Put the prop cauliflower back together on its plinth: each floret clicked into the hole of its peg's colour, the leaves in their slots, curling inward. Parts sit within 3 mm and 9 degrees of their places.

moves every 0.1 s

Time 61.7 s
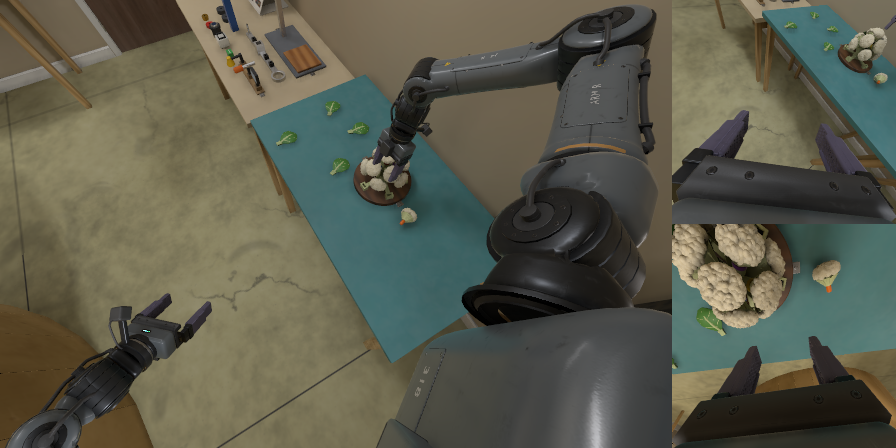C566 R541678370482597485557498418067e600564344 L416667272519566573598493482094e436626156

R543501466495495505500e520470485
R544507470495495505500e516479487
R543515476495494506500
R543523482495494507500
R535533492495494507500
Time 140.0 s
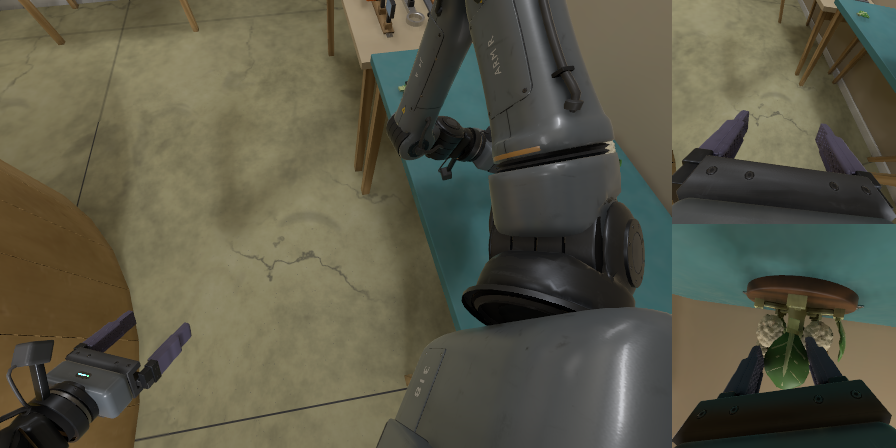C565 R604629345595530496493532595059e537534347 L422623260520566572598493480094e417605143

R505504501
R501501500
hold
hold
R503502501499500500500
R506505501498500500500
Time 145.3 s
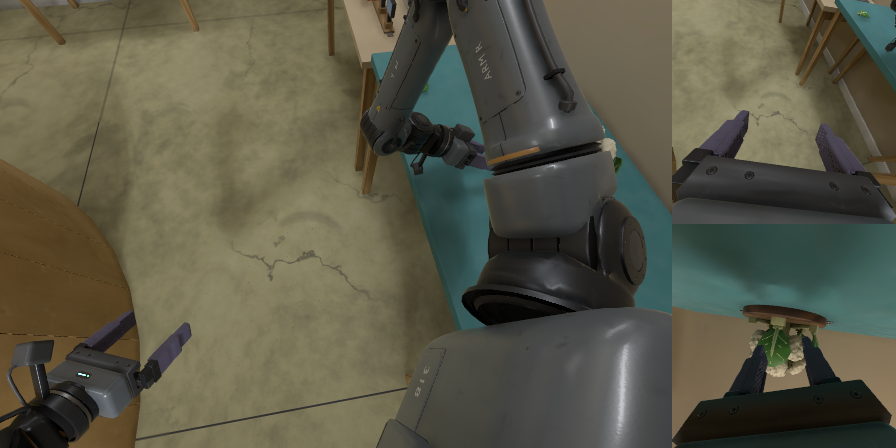C566 R592634354591541498489529595057e539533348 L427622260519566572598493481094e423604143

R482498537513503528500
R486499543512504529500
R487499547511504529500
R486498550510505529500
R487496552509506528500
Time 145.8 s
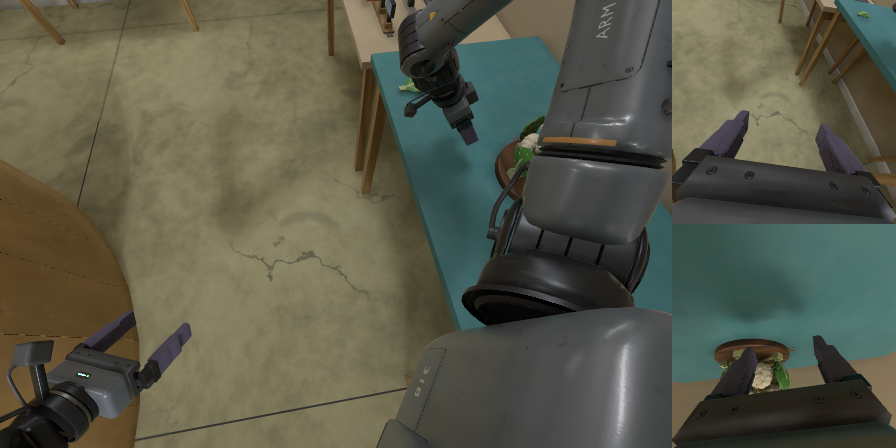C566 R583633378557582506489500599079e569516339 L427622260519566573598493480094e423604143

R489496553508506527500
R489496553506506527500
R488496553505507527500
R488496553504508528500
R488497552503508529500
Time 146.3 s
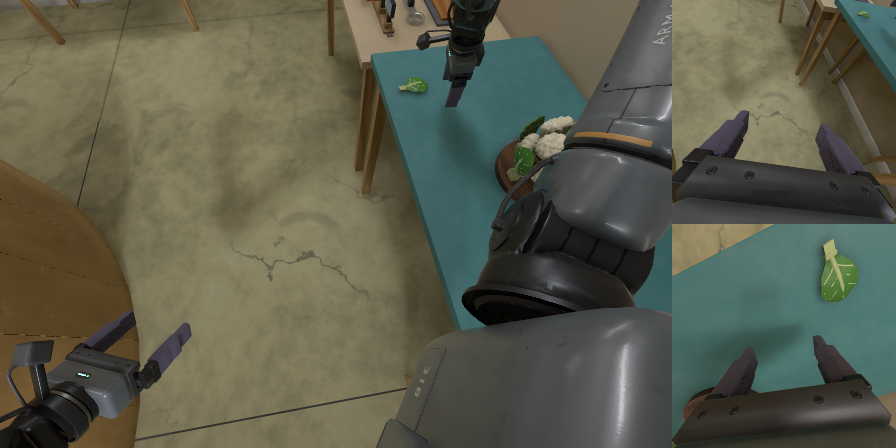C566 R577631408510599512507487599079e590522337 L427622260519566573598493480094e423604143

R488498549502508530500
R487499545501508530500
R487502538500508529500
R488505531499507526500
R489509522499505520500
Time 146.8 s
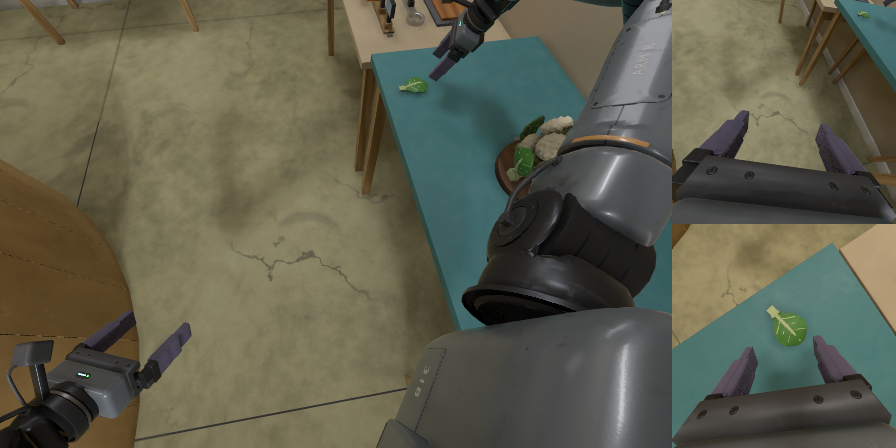C566 R571631431459590515527496596079e599544343 L427622260519566573598493481094e423604143

R490512514499503512500
R494509507499501506500
R497504503
hold
hold
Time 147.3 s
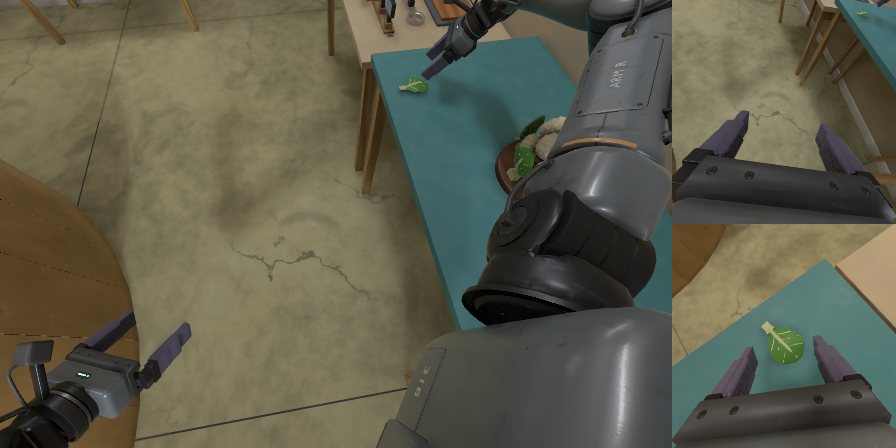C566 R568635435449585515529500596079e599553345 L427622260519566573598493480094e423604143

hold
R497508501500501500503
R494517502
R490524503501500499500
R489527503
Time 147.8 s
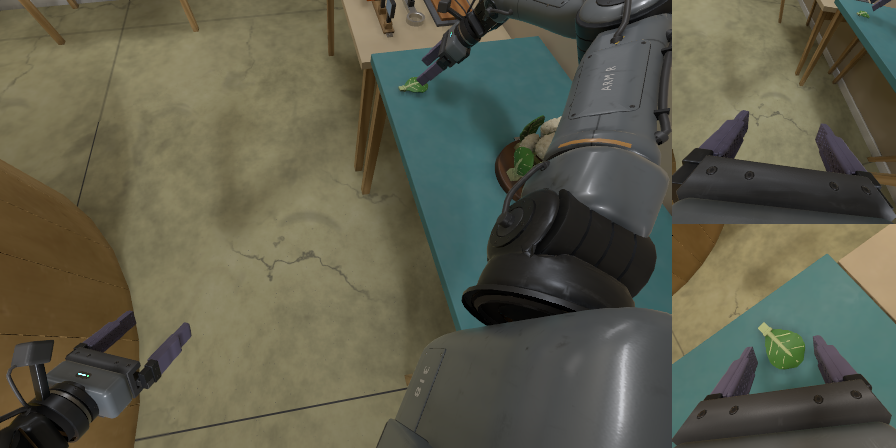C566 R566641436450585516530500595079e597556347 L427622260519566572598493481094e423604143

R490525503
R493519503
R497511502
R499505501
hold
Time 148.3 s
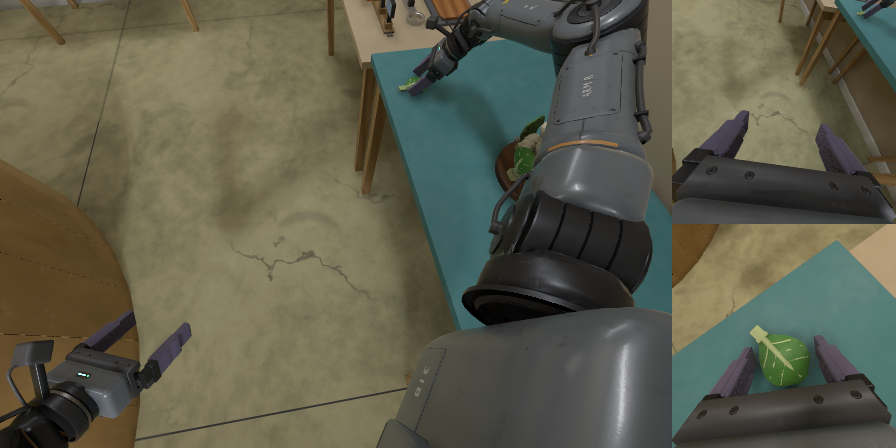C566 R562650437450585516530499595082e594562349 L427622260519566572598493480094e423604143

hold
hold
R500500500500500500497
hold
hold
R500500500500500500497
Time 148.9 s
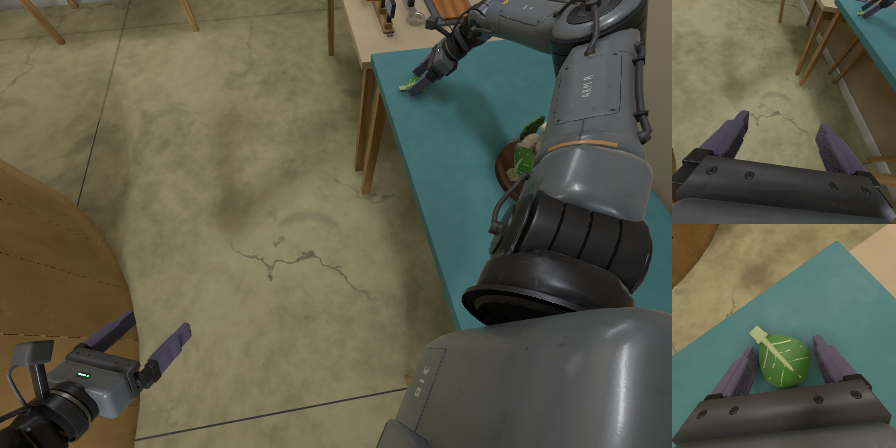C566 R562650437450585516530499595075e594562349 L427622260519566573598493480094e423604143

hold
R500500500500500500497
hold
R500500500500500500497
hold
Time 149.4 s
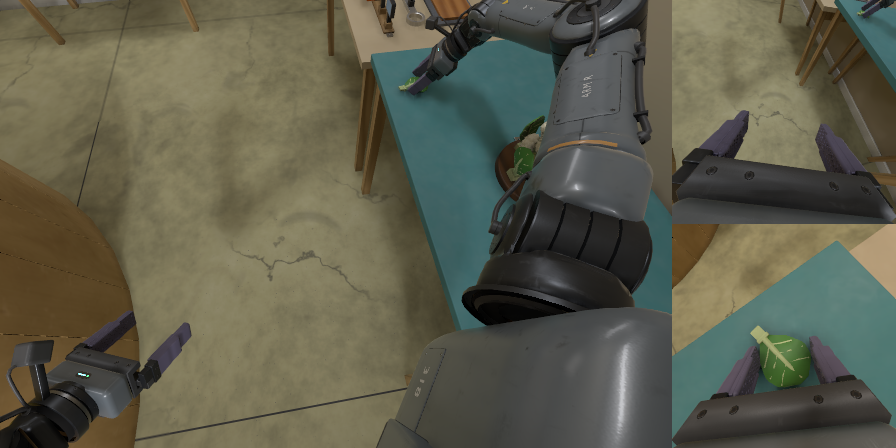C566 R562650437450585516530499595069e594562349 L427622260519566573598493480094e423604143

R500500500500500500497
hold
R500500500500500500497
hold
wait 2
R500500500500500500497
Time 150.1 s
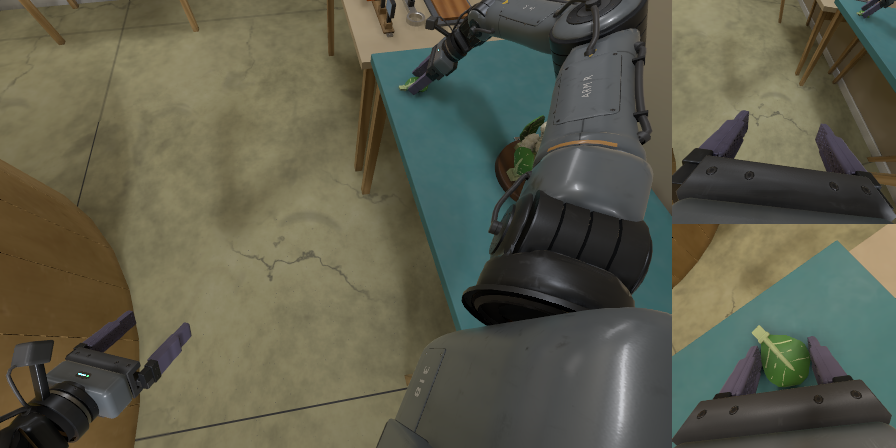C566 R562650437450585516530499595065e594562349 L427622260519566573598493480094e423604143

R500500500500500500496
R500500500500500500508
hold
R500499500500500500508
hold
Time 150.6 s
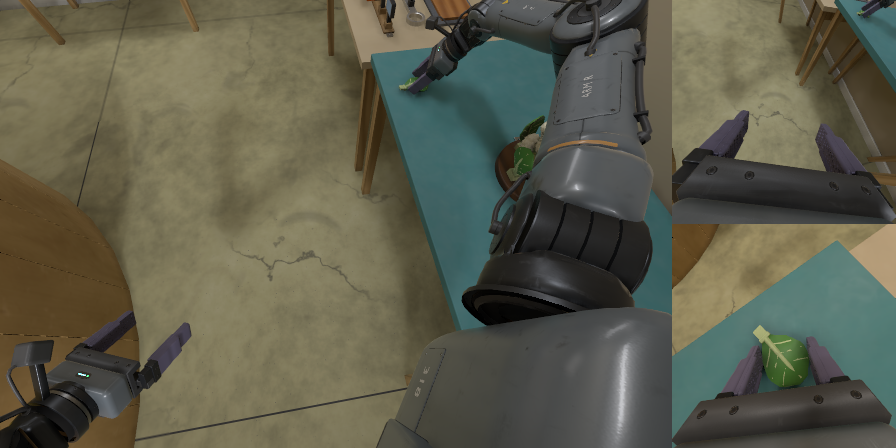C566 R562650437450585516530499595062e594562349 L427622260519566573598493480094e423604143

hold
hold
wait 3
R500491500
R500481500500500500508
R500472499
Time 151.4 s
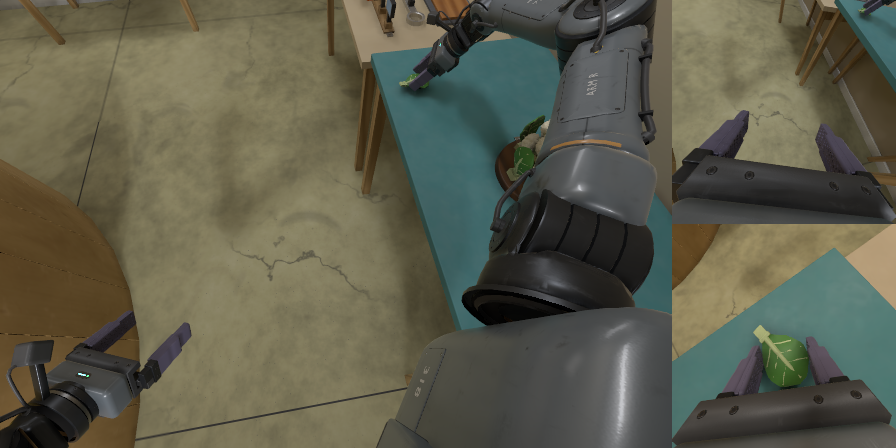C566 R562646437450585517530499595060e595560348 L427622260519566572598493480094e423604143

R500468496
R500465491
R500465485
R500463481e518474483
R499460477e519472479
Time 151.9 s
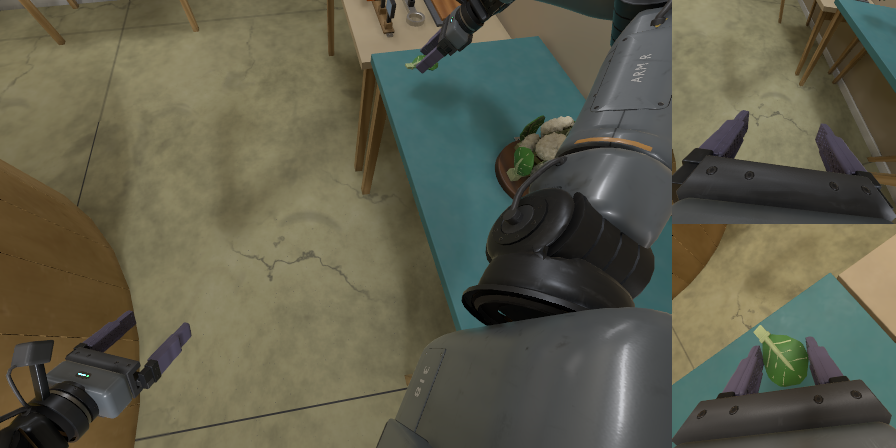C566 R562626431450585517530499595060e602546341 L427622260519566573598493480094e423604143

R499457473499499500508
R500457471
R499457471
R498458470
R497457470500500501500
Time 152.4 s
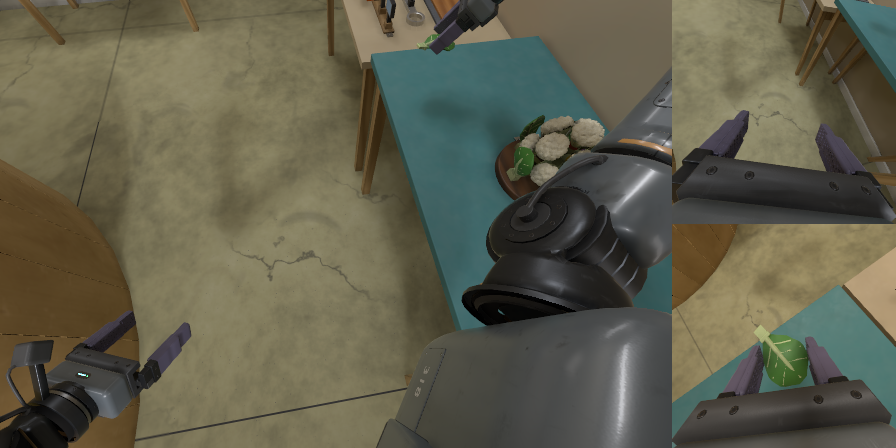C566 R562603415450585516530499595059e612529326 L427622260519566573598493480094e423604143

R498457470
R498459471
R498462473
R498468478
R498475483
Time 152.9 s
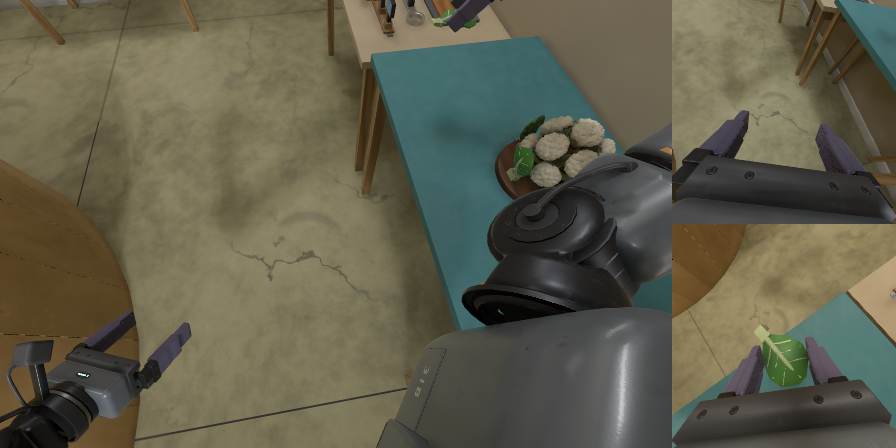C566 R561582400450585517530499595059e616519311 L427622260519566573598493480094e423604143

R499484489
R499492495
R499497498
hold
hold
hold
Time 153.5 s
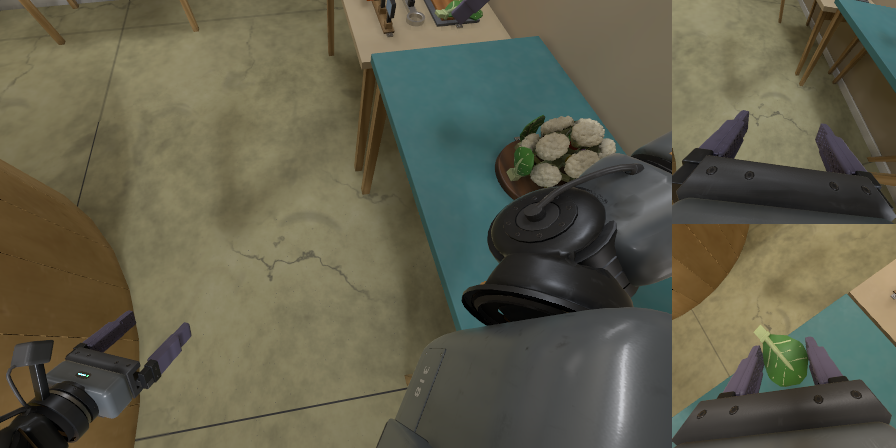C566 R560577397449585516530499595059e617517308 L427622260519566573598493480094e423604143

B500501495
B501502486
B502503475
B503504465
B503506456
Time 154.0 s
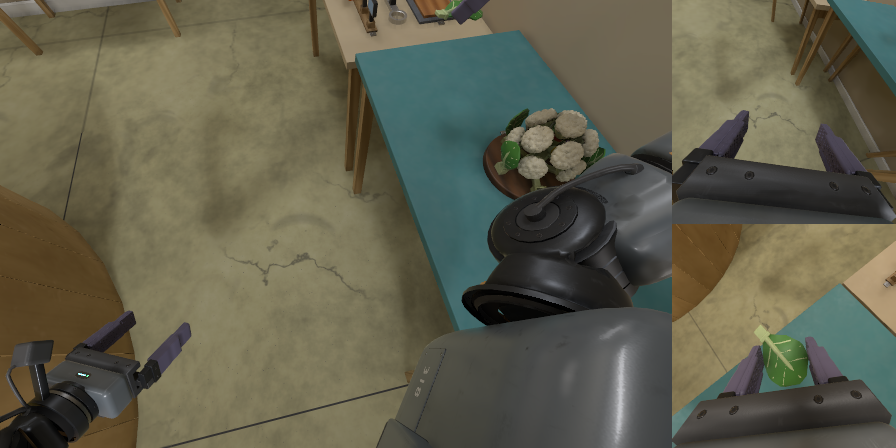C565 R559578395450585518532499595059e613518305 L423623261521566572597493478094e415605144

B503507448
B504508440
B505509433
B505509429
B506509426
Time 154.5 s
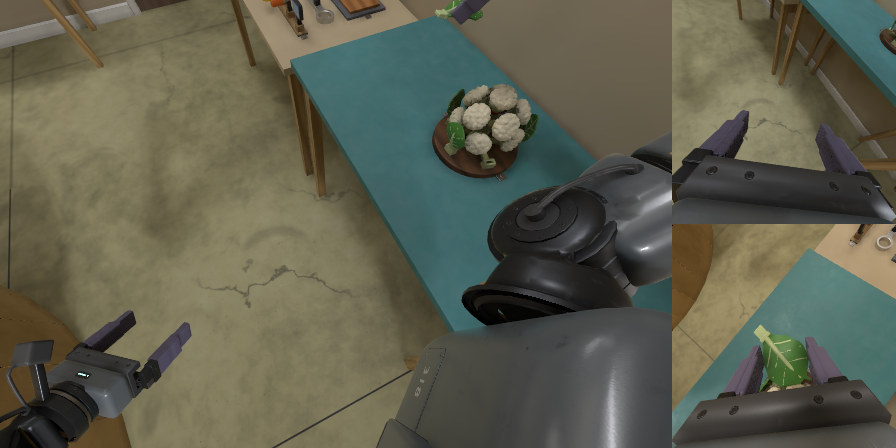C566 R565578398450585517531499595059e620517307 L430623263521566572597493479094e423605146

B506510423
B506510422
R500500500 B506510423
B505510426
R500500500500500499500 B505509429
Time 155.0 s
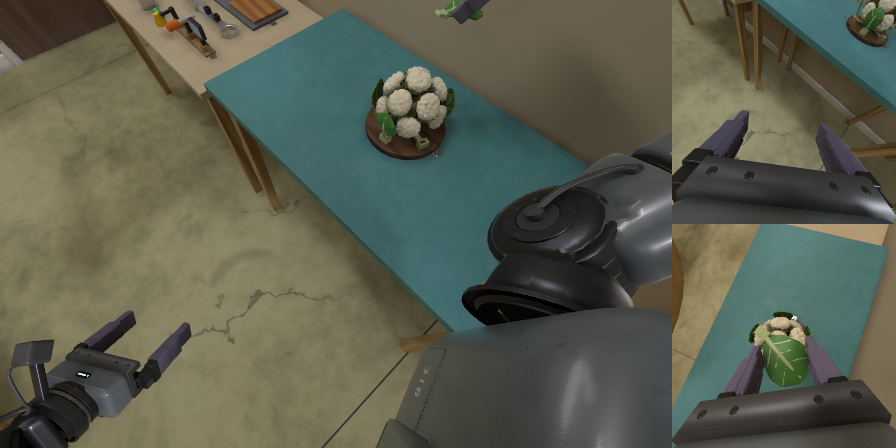C566 R566579396450585518532499595059e621519305 L430625262521566572597493478094e423607145

B505508434
B504507441
B503507448
B503506456
B503505466
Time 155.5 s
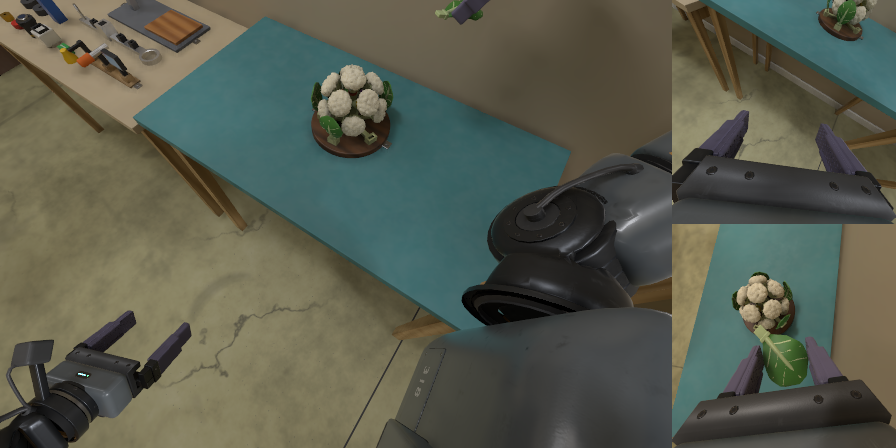C566 R564578398450585517531499595059e619517308 L430623262520566572598493480094e424605145

B502503476
B501501487
hold
hold
R500500500
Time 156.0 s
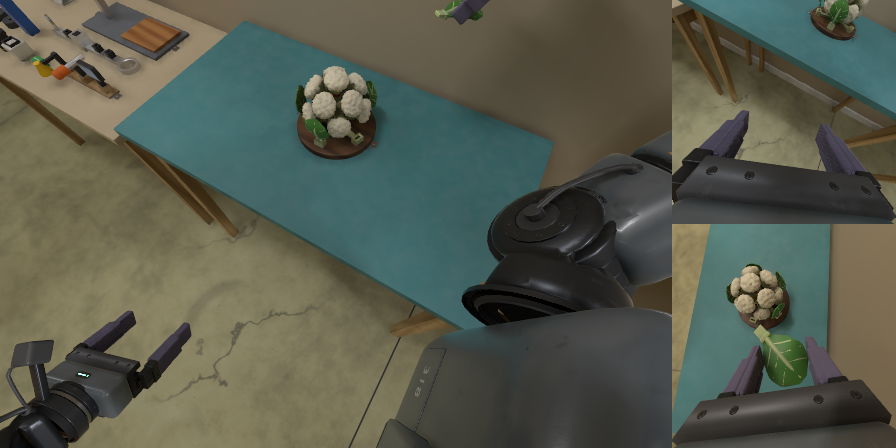C565 R560578397450585516529499596059e616517309 L428623259519566573598493481094e424605142

hold
hold
R490502497498500500500
R479505493495501500500
R466510488492502501500
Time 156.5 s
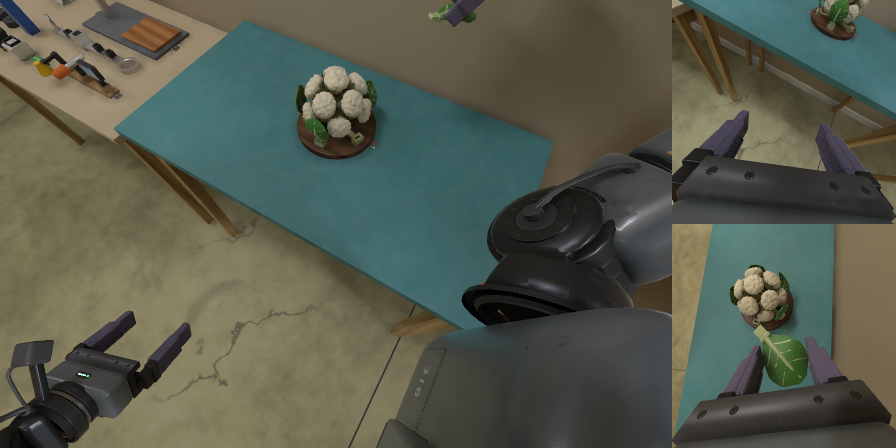C566 R550581396450586513530503595059e610519311 L423625260519566573598493481094e419607143

R458514484489502502500
R455518480488502502500
R455520477487503502500
R456522474487504502500
R458523471487504502500
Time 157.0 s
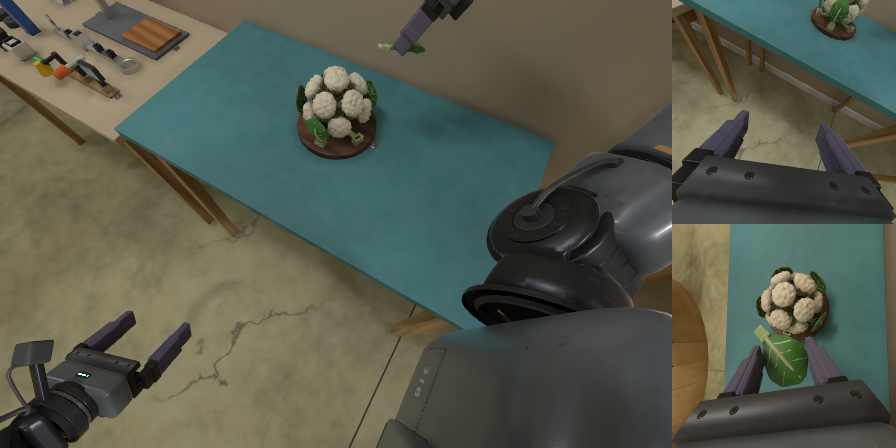C565 R531589384447585496535525590059e613525322 L428623260519566573598493481094e424605142

R461523469485505502500
R463522467484506502500
R464521464484506502500
R465521462483507502500
R468520460482509502500
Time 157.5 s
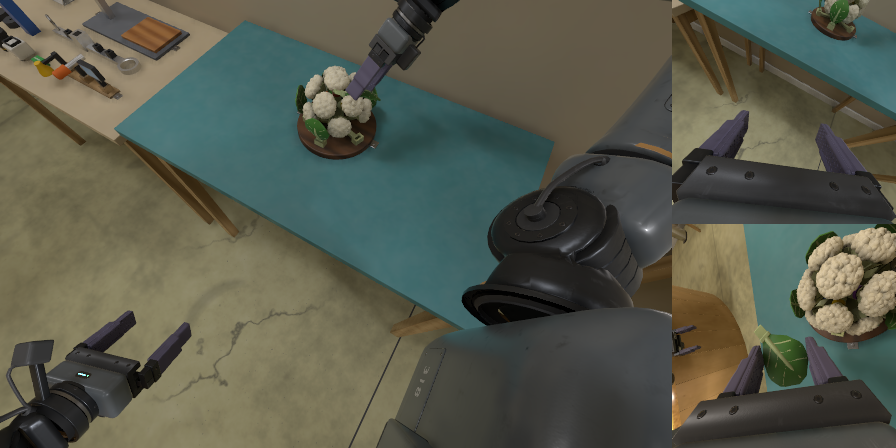C565 R510602365443579477543552574059e611538332 L428623259519566573598493481094e424605142

R470518458480510501500
R471515456477512502500
R473513455475514502500
R477510457473515501500
R481506462471517501500
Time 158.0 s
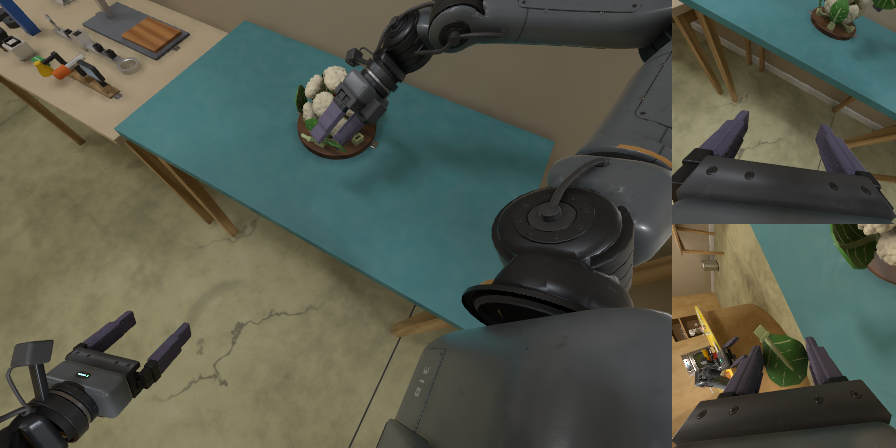C565 R495610341434563460554577532059e612550336 L428623259519566573598493481094e424605142

R485502470471518501500
R490499477472518500500
R494498485472518499500
R497497492472518500500
R500497498472519500500
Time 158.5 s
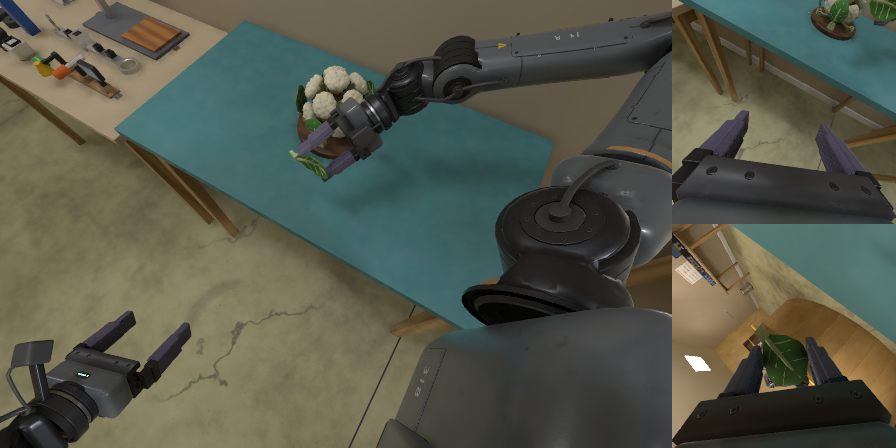C565 R489610329419540457555578469059e615553334 L428623259519566573598493481094e424605142

R503497503473519499500
R506498509473519499500
R508499514473519499500
R511501517473520499500
R514503520473520500500
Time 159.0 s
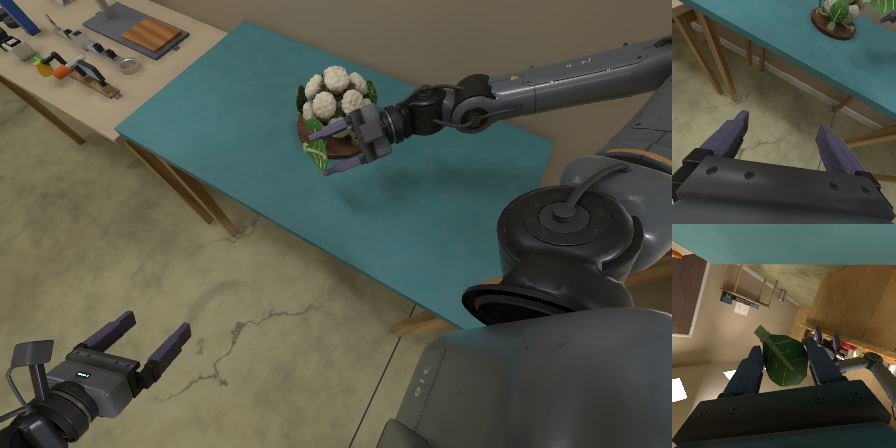C565 R493609335406523474534546418059e621552328 L428623259519566573598493481094e424605142

R517505523474520500500e513502486
R519507525475521500500
R522509526475522501500
R525511527475522501500
R527511527475522502500
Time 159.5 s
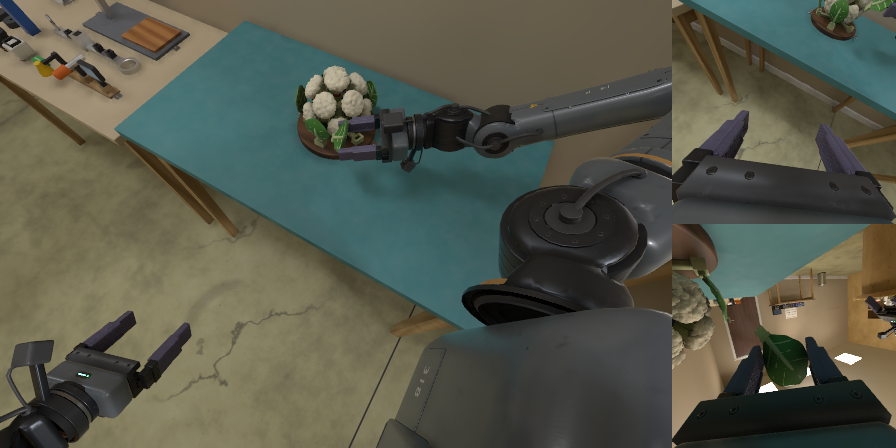C565 R504613349401516505495499400059e627552321 L428623259519566573598493481094e424605142

R529512526476522502500
R530513524477523502500
R531514523478524503500e510503483
R528514521479525504500
R522513519482523503500
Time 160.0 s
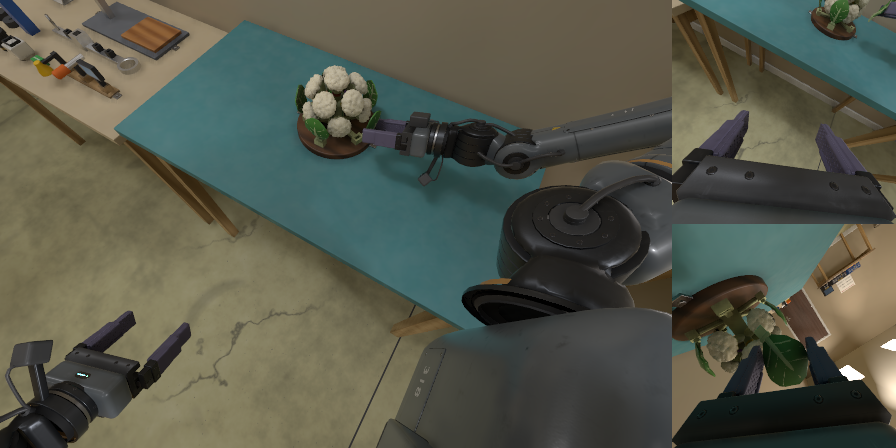C565 R521620362411521540455457422059e632553312 L428623259519566573598493481094e424605142

R507514519488515502500
R493516520494507501500
R486514519498503500500
R487511515
R492507508
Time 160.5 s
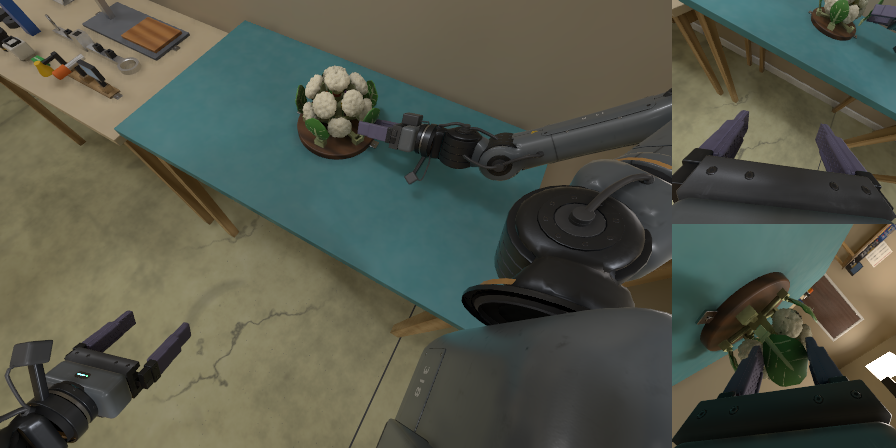C565 R519628372417524551445447435059e628559320 L428623260519566573598493481094e424605142

R497503503
hold
hold
hold
R497503503
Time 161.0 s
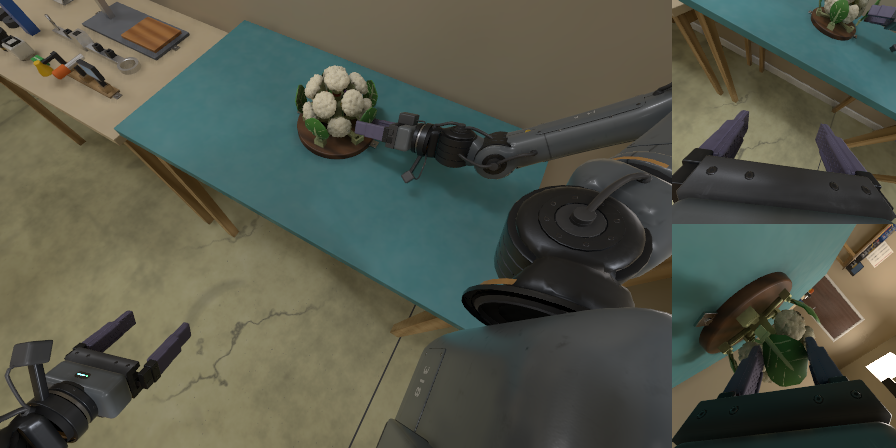C565 R518629373417524551445447435059e628560321 L428623259519566573598493481094e424605142

R495505506
R495506506501500499500
R496506505
R498506503
R499505500
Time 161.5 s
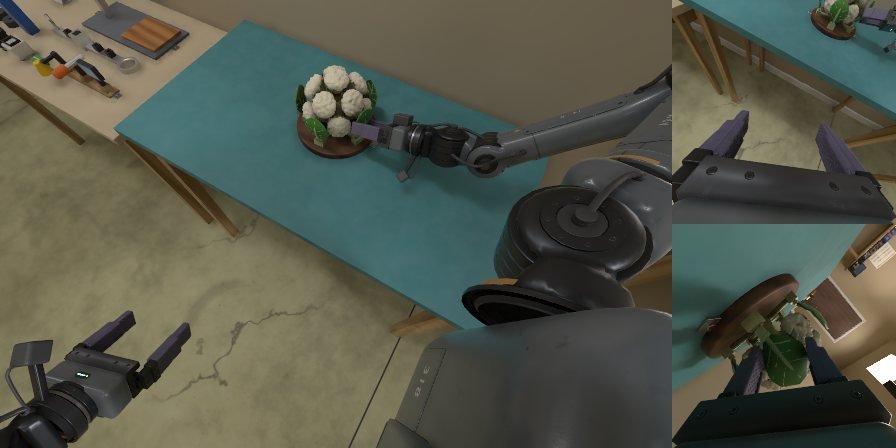C565 R516632375418525551444449435059e625562325 L428623259519566573598493481094e424605142

R499506500
R500507500
R500507501
R500507500
R500505500
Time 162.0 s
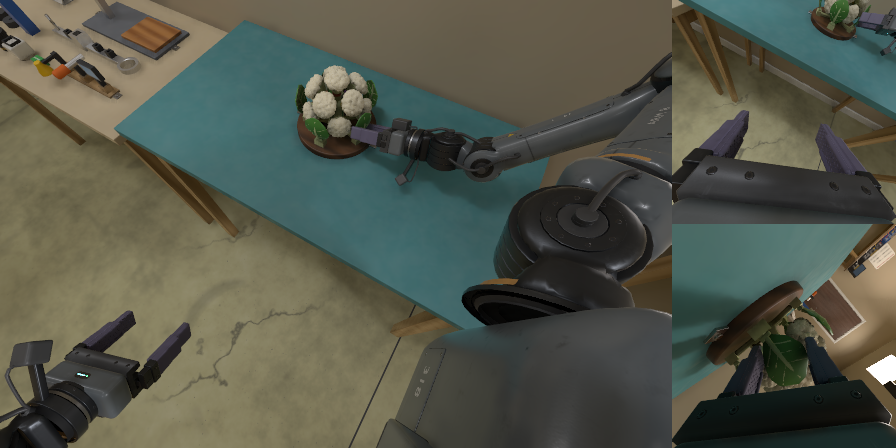C565 R516635376417524551444449435059e623563327 L428623260519566573598493481094e424605142

hold
R499502500499500500508
hold
hold
hold
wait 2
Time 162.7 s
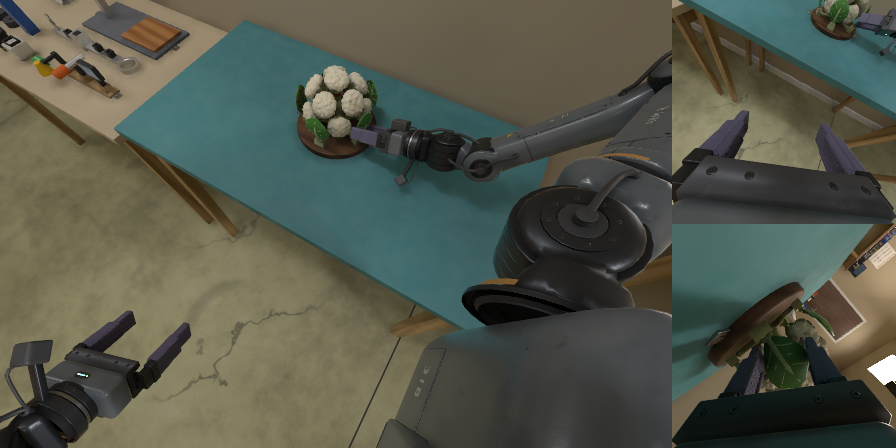C565 R516636376418525551444448435058e623564328 L428623259519566573598493481094e424605142

hold
R500500499501499500520
R501500498
R504500495500500500500e506499494
R508500491
R509500489
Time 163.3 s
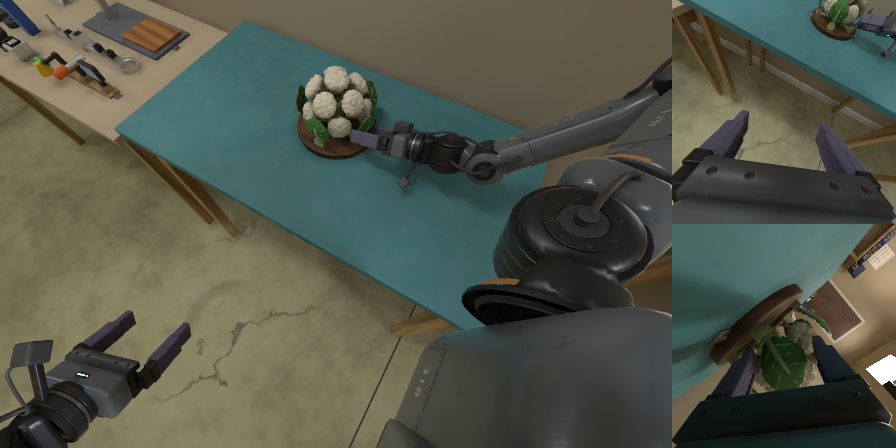C565 R518636373417525551445449435078e624563326 L428623259519566573598493481094e424605142

R508500491
R505500496
hold
hold
R503500503500500500460
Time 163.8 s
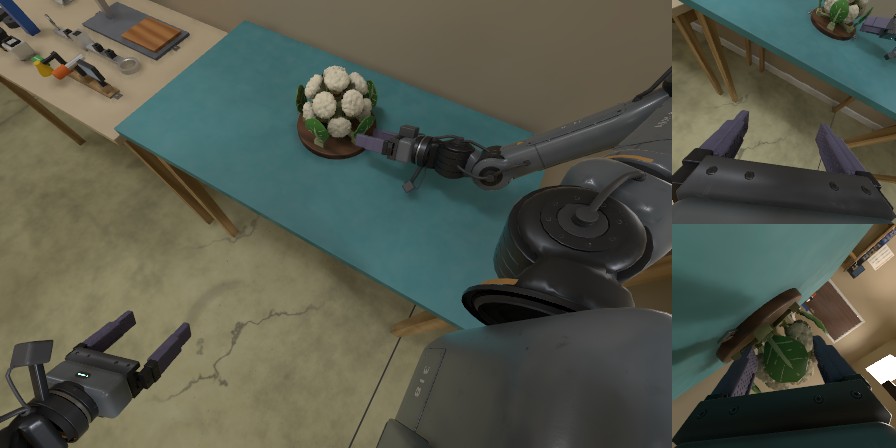C565 R520636371417525551445449435078e625562324 L428623259519566573598493481094e424605142

R507500507499500500460
R508500509499500500460
R505500509500500500462
R499500508
R494500508
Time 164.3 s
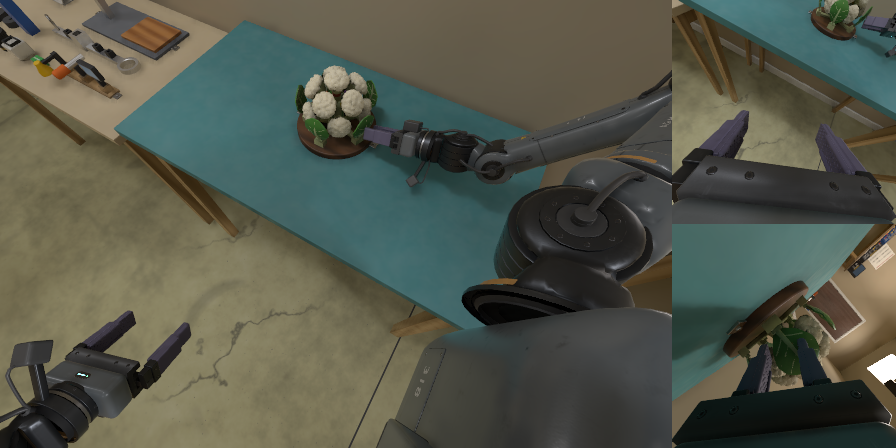C565 R522636375417525550445448435038e626562324 L428623259519566573598493481094e424605142

R494500506
R497500503
R500500500
R501500499
R502500497
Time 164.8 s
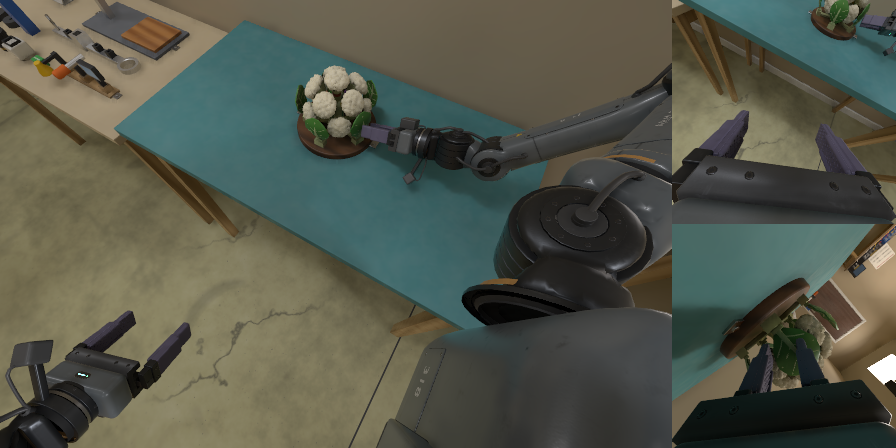C565 R521636377417525550445448435034e625562325 L428623259519566573598493481094e424605142

R503500496
R504500496
R504500496
hold
hold
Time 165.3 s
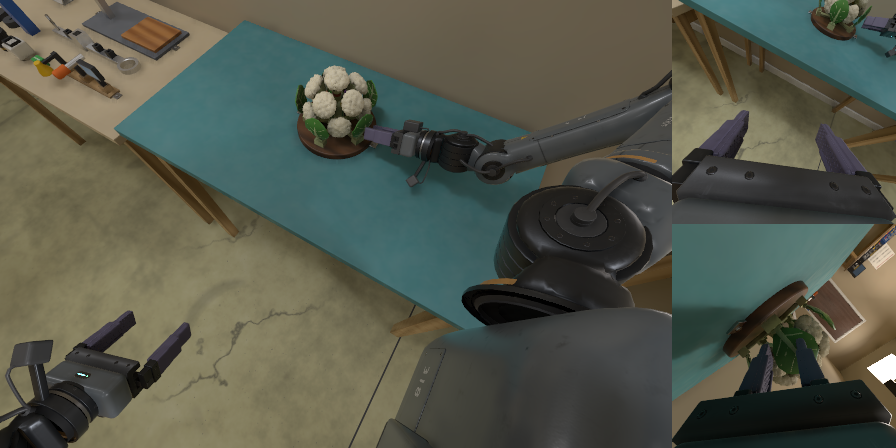C565 R523636375417525550445448435034e626561324 L428623259519566573598493481094e424605142

hold
R507499494500500500540
R516498488500500500540
R523496485500501499540e514489478
R526493486499502498540e514483475
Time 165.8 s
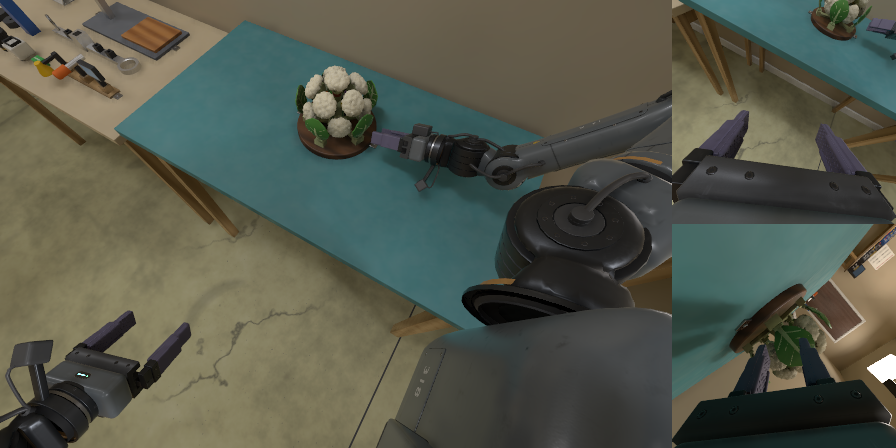C565 R529635371418526551444448435050e630558318 L428623259519566573598493481094e424605142

R535488494498507493528e513470468
R544484504496512488500
R551485511495516485500e500449467
R554489513495517483500e484440484
R554494514495517483500e474443496
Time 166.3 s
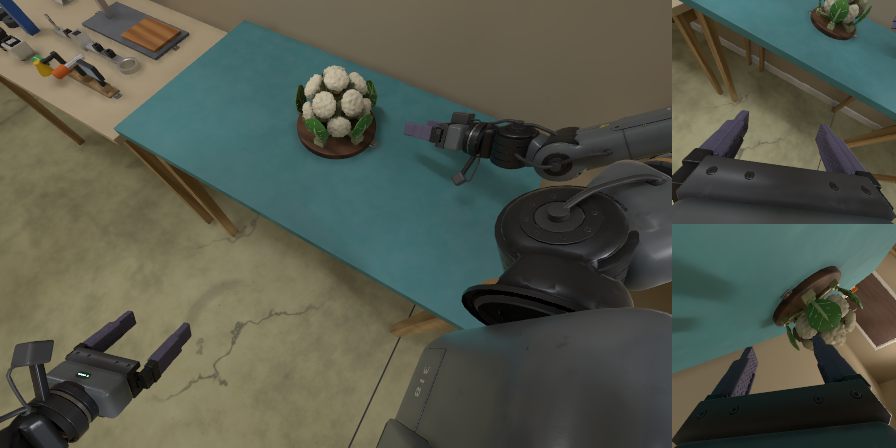C566 R549630373440547565420460455078e625535303 L423625260519566573598493481094e419607143

R555499513496517483500e470451503
R556505510496517483500e474464503
R558510507495518483500e480475502
R558513502494520482500
R556515498494521480500
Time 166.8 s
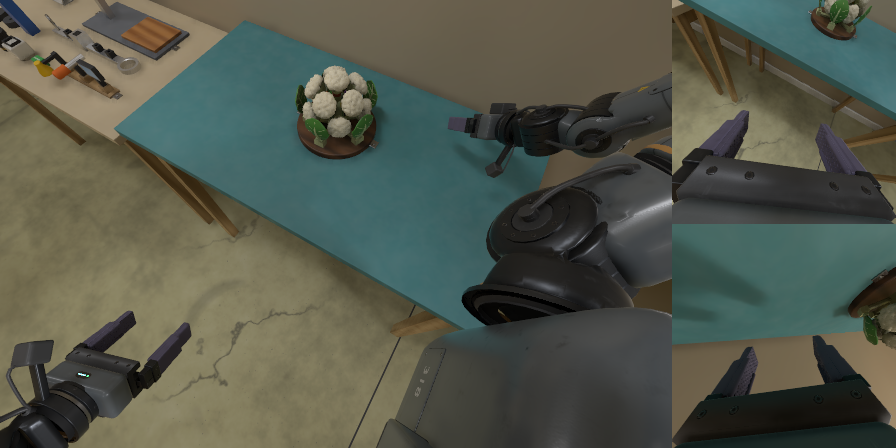C565 R585632377483566573401488489078e617515304 L428623259519566573598493481094e424605142

R548513494494521480500
R538510491494519482500
R527505490495515485500e483497518
R517502492497511489500e489501514
R509501495498507494500
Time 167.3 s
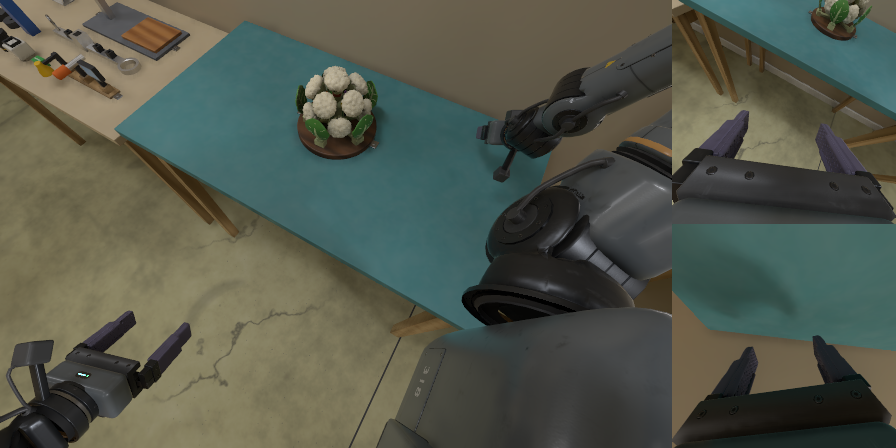C565 R604635373527571565404518520078e607511313 L428623259519566573598493481094e424605142

R503500497499503497500
R501500499
hold
hold
hold
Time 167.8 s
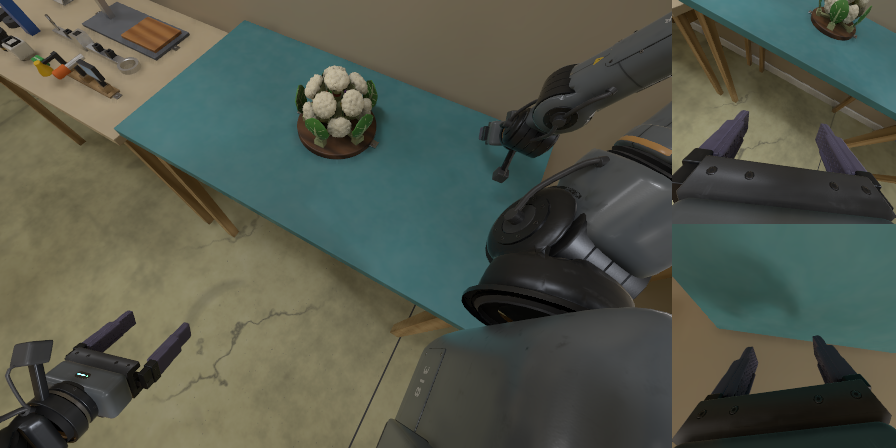C565 R605635372530571564405521522078e606511315 L428623259519566573598493481094e424605142

hold
hold
hold
hold
hold
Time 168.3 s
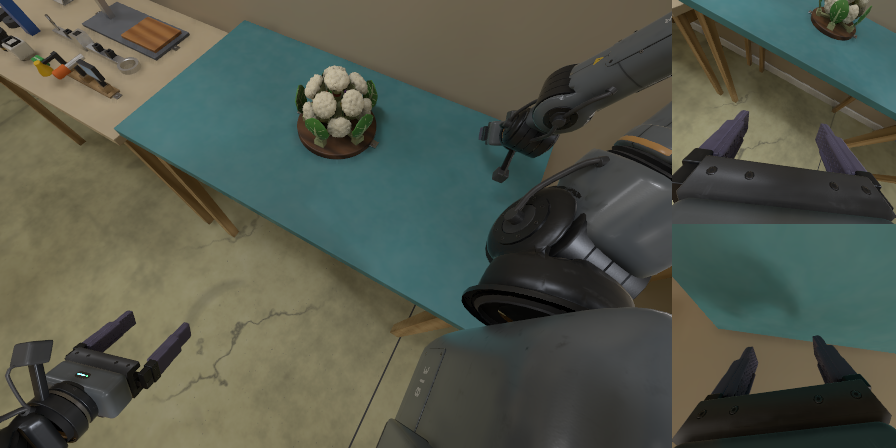C565 R605635372530571564405521522078e606511315 L428623259519566573598493481094e424605142

done
